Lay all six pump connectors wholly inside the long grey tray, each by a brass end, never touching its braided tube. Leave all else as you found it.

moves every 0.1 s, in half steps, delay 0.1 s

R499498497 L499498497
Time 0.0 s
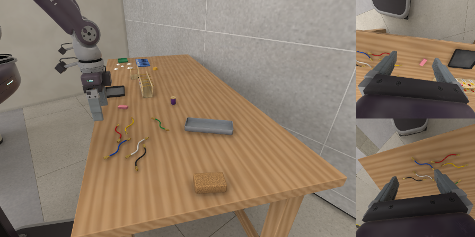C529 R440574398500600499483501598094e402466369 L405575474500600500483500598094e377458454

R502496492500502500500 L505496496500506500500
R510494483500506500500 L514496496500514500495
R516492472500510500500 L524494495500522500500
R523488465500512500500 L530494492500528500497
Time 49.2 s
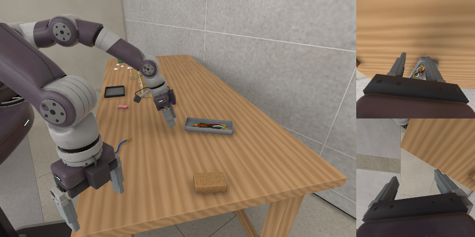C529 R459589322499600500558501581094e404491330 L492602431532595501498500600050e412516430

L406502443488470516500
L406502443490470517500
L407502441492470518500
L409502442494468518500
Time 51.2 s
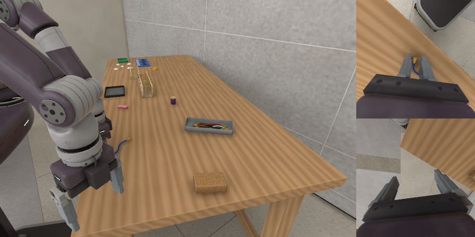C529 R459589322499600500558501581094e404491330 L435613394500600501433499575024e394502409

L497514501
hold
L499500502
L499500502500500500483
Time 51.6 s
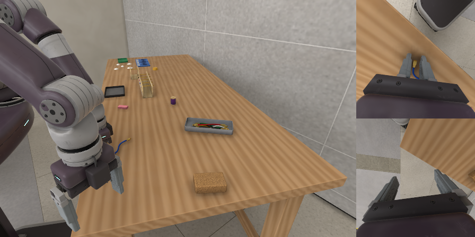C529 R459589322499600500558501581094e404491330 L435617393500600501433499575024e395505409

hold
hold
hold
L497494501
L501478503498500499497
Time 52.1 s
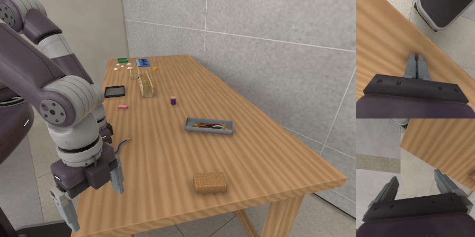C529 R459589322499600500558501581094e404491330 L435617394500600501433499575008e396505409

L504458505
L505428507501502498500
L508404510499508497500
L515394511498518492500
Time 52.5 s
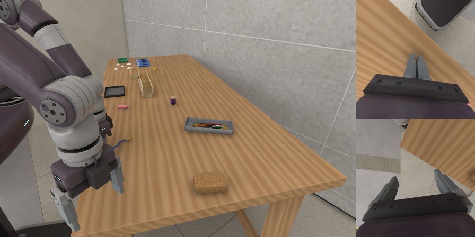C529 R459589322499600500558501581094e404491330 L436608394501600500434500575008e392499411

L520398517497528489500
L540416530500534488500
L564438545501536487500
L580468554504534486500
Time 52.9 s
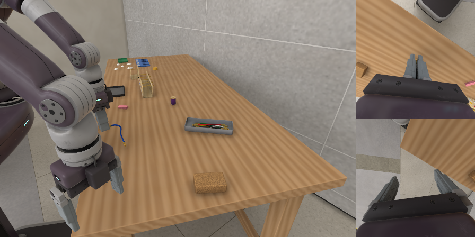C529 R459589322499600500558501581094e404491330 L442586398509600498450506586008e383489417

L587492558505534484500
L588502559507534483500
L587506561507532483500
L587506561510532483500
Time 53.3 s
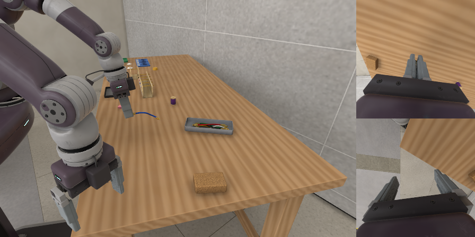C529 R459589322499600500558501581094e404491330 L461583411518598497475507597008e391492422

L587506561512532484500
L587506561512534484500
L587506561513532482500
L587504561516532481500
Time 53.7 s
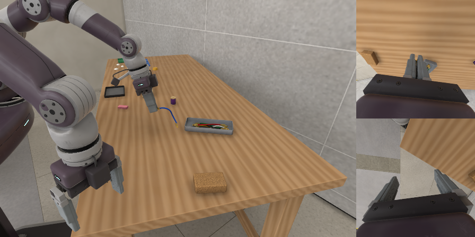C529 R459589322500600500558501581094e404490330 L480584424528596499501501600008e401500427

L587504561517532482500
L587506561518530485500
L584506558518528485500
L570504550515522486500
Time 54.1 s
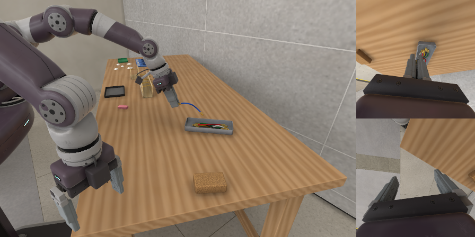C529 R459589322500600500558501581094e403490330 L500585437538592502525488596008e411513433

L554502539511516490500
L529500522506508494500
hold
hold
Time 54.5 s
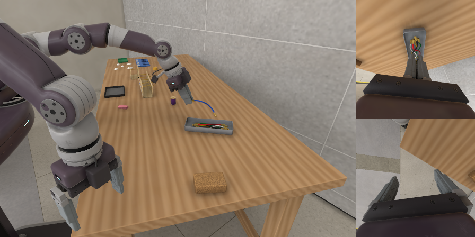C529 R459589322499600500558501581094e403490330 L512586446544590504536478591008e418525437

L498498499501500498500
hold
hold
hold
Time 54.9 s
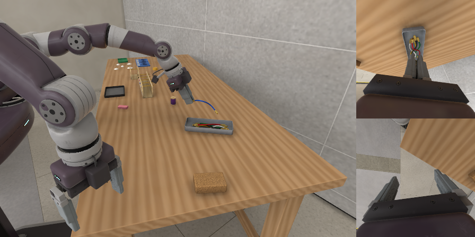C529 R459589322499600500558501581094e403490330 L512586446545589505536477591008e418525436

hold
hold
hold
hold
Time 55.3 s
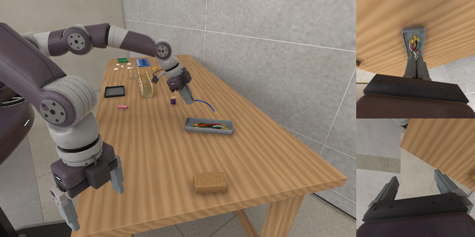C529 R459589322499600500558501581094e403490330 L512586446545589505536477591008e418525436

hold
hold
hold
hold
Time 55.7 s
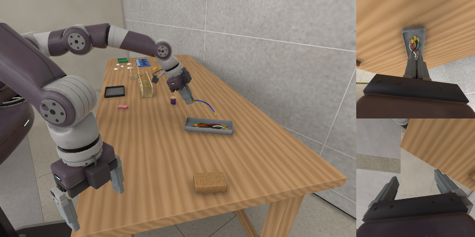C529 R459589322499600500558501581094e403490330 L512586446545589505536477591008e418525436

L508514498498498499500
L522532499497496498500
L532544498497494494500
L533550499497494489500
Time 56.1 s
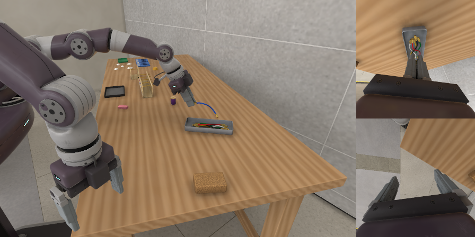C529 R459589322500600500558501581094e403490330 L515590445545589504534478591008e420531436

L520554498497494489500
L504556498496494495500
L483556497497494505500
L470552499497496512500
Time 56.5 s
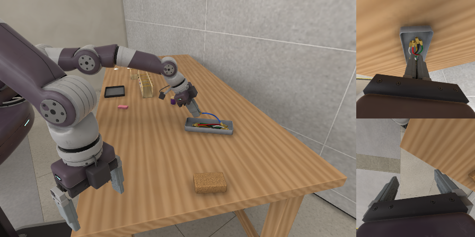C529 R459589322499600500558501581094e403490330 L520602445549587504529479594008e423543436

L474538501498500511500
L486524501500500504500
L491514499
L494508499500500500507
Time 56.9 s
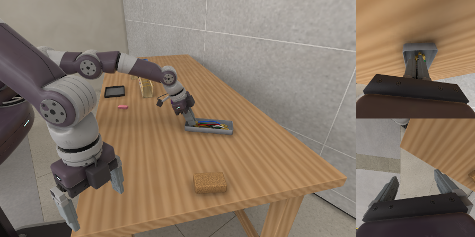C529 R459589322499600500558501581094e403490330 L516611445543590504528482594008e423546436

hold
hold
hold
L497496501
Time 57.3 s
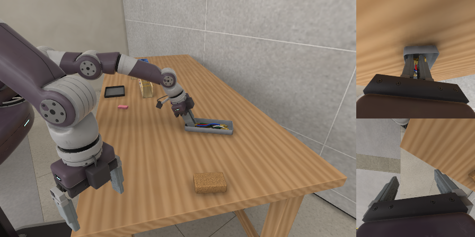C529 R459589322499600500558501581094e403490330 L515613445543590504528482594015e423546436

L497486501
L497470501500500500509
L496440500
L493416500500500500540
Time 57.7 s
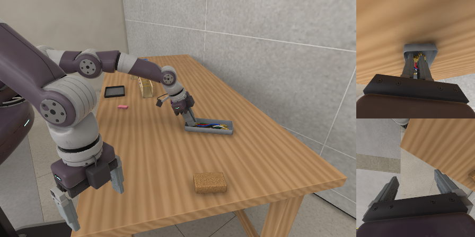C529 R459589322499600500558501581094e403490330 L515611445543590504528482594015e423544436

Re501502498 L478410499500500500540e485414498
L462412498499500502540e472396497
L449418496e461396496
L442428496
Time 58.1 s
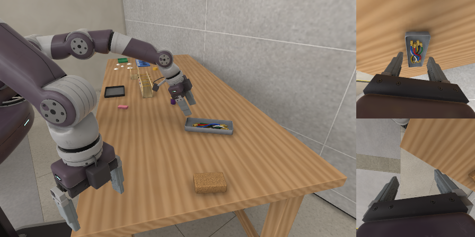C529 R459589322499600500558501581094e403490330 L511591445543590504528482594072e419525436

L449442496
L460456497
L478478499
L493492500
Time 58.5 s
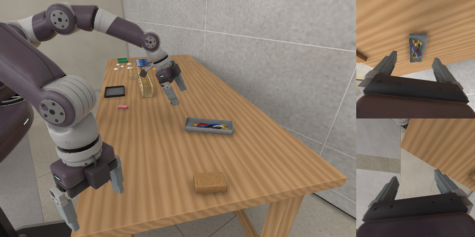C529 R459589322499600500558501581094e404490330 L501579444543590504528482594094e409508435

hold
hold
hold
hold
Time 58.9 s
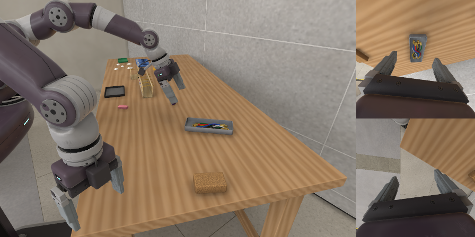C529 R459589322499600500558501581094e404490330 L500578444543590504529483594094e409507435

hold
hold
hold
hold
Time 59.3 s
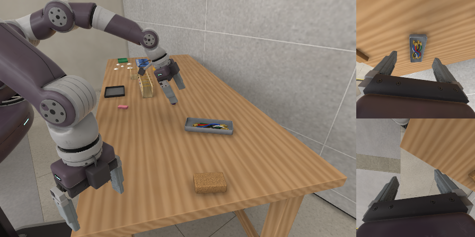C529 R459589322499600500558501581094e404490330 L500578444543590504529483594094e409507435

hold
hold
hold
hold
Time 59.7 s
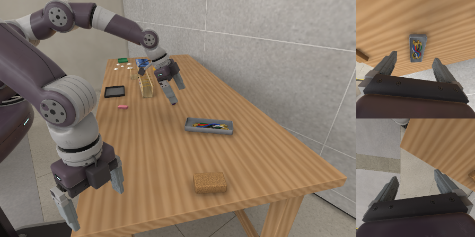C529 R459589322499600500558501581094e404490330 L500578444543590504529483594094e409507435

done
